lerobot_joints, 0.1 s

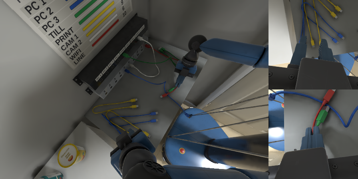R joints -3 -11 94 31 -84 -101, 354 -87 837, -2 51 -86, 98 17 8, 3. L joints 28 -15 138 21 -101 -38, 385 287 1056, 46 -15 -87, -31 -95 0, 28. Torso joints 804. Base. Camera 308 269 1464, 34 -29 -90, -81 -57 -13
{"right_j1.pos": -3.1, "right_j2.pos": -10.9, "right_j3.pos": 93.9, "right_j4.pos": 31.0, "right_j5.pos": -83.6, "right_j6.pos": -101.4, "right_grip.pos": 3, "left_j1.pos": 27.6, "left_j2.pos": -15.0, "left_j3.pos": 138.4, "left_j4.pos": 20.7, "left_j5.pos": -101.4, "left_j6.pos": -37.6, "left_grip.pos": 30, "t1.pos": 803.5, "forward.pos": 0.0, "left.pos": 0.0, "turn_left.pos": 0.0}

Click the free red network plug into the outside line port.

{"right_j1.pos": -2.0, "right_j2.pos": -8.7, "right_j3.pos": 90.7, "right_j4.pos": 31.7, "right_j5.pos": -86.8, "right_j6.pos": -108.9, "right_grip.pos": 0, "left_j1.pos": 27.6, "left_j2.pos": -15.0, "left_j3.pos": 138.4, "left_j4.pos": 20.7, "left_j5.pos": -101.4, "left_j6.pos": -37.6, "left_grip.pos": 30, "t1.pos": 803.5, "forward.pos": -0.1, "left.pos": 0.0, "turn_left.pos": 0.0}
